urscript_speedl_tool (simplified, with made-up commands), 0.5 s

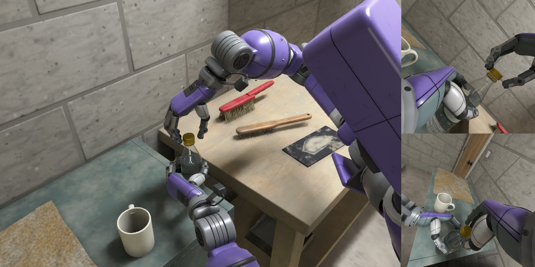R -44 482 643, -1 100 0, -98 -1 -22, 37, tips 15 21 125, 21 73 125, 4 73 125, -12 73 122. L -46 576 649, 24 11 97, 97 4 -24, 44, tips 16 -14 124, 21 -73 125, 4 -73 125, -13 -74 121. Camera 1585, -2 59 80, 100 4 0

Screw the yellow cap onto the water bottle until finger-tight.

right: speedl(in_tool([0.002, 0.005, 0.000, -0.01, 0.00, 0.06]), a=5)
right: rq_move(192)
right: set_thumb([0.001, 0.015, 0.000])
right: set_index([0.000, -0.015, 0.000])
right: set_middle([0.000, -0.014, 0.000])
right: set_ring([0.000, -0.014, 0.000])
left: speedl(in_tool([0.000, 0.000, 0.000, 0.00, 0.00, 0.00]), a=5)
left: rq_move(178)
left: set_thumb([0.000, 0.000, 0.000])
left: set_index([0.000, 0.000, 0.000])
left: set_middle([0.000, 0.000, 0.000])
left: set_ring([0.000, 0.000, 0.000])
